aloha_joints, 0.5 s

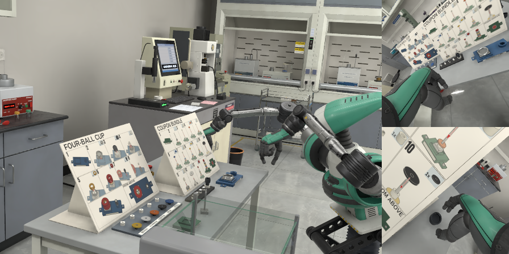R joints -12 121 27 87 101 -49 28, 642 -432 56, 0 1 -100, 98 -18 0, 52, tips 15 13 125, 24 81 126, 6 80 125, -10 40 67, -21 39 60. L joints 137 48 -77 122 90 -92 63, 461 82 173, 0 1 -100, -98 21 0, 9, tips 15 -29 125, 15 -64 125, 6 -44 74, -10 -40 66, -21 -39 60. Torso joints 104. Base. Camera 969 1602 612, -13 -97 -20, -99 11 7
[2.386, 0.839, -1.347, 2.130, 1.573, -1.603, 1.108, 0.10, 0.015, -0.029, 0.125, 0.015, -0.064, 0.125, 0.006, -0.044, 0.074, -0.010, -0.040, 0.066, -0.021, -0.039, 0.060, -0.215, 2.111, 0.463, 1.519, 1.756, -0.859, 0.487, 0.55, 0.015, 0.013, 0.125, 0.024, 0.081, 0.126, 0.006, 0.080, 0.125, -0.010, 0.040, 0.067, -0.021, 0.039, 0.060, 0.104, 0.000, 0.000, 0.000]

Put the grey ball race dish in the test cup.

[2.386, 0.838, -1.347, 2.130, 1.574, -1.603, 1.108, 0.10, 0.015, -0.029, 0.125, 0.015, -0.064, 0.126, 0.006, -0.043, 0.074, -0.010, -0.040, 0.066, -0.021, -0.039, 0.060, -0.248, 2.125, 0.470, 1.510, 1.760, -0.833, 0.488, 0.54, 0.015, 0.012, 0.125, 0.024, 0.081, 0.126, 0.006, 0.080, 0.125, -0.010, 0.041, 0.066, -0.020, 0.039, 0.060, 0.104, 0.000, 0.000, 0.000]
